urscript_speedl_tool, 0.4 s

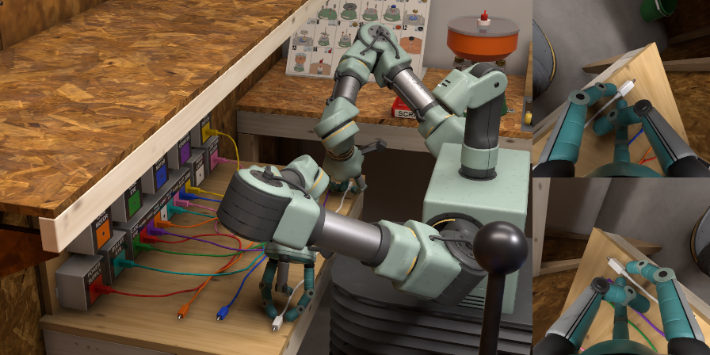R 181 827 1745, 18 81 56, -25 59 -77, 26, tips 0 28 102, 15 8 147, -15 8 147. L 17 827 1226, -18 81 -56, -24 -59 -77, 26, tips 0 -28 102, 15 -7 147, -16 -8 147. Base. Camera 846, 0 42 91, 100 1 0

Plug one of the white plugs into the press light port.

speedl(in_tool([-0.001, 0.001, 0.000, -0.01, 0.00, 0.00]), a=5) # right
rq_move(188) # right
set_thumb([0.000, 0.000, 0.000]) # right
set_index([0.004, 0.006, 0.002]) # right
set_middle([-0.003, 0.007, 0.002]) # right
speedl(in_tool([-0.001, 0.000, 0.001, 0.00, 0.00, 0.00]), a=5) # left
rq_move(255) # left
set_thumb([0.000, 0.000, 0.000]) # left
set_index([-0.052, 0.031, -0.031]) # left
set_middle([0.047, 0.032, -0.030]) # left
set_base([0.000, 0.000, 0.000])
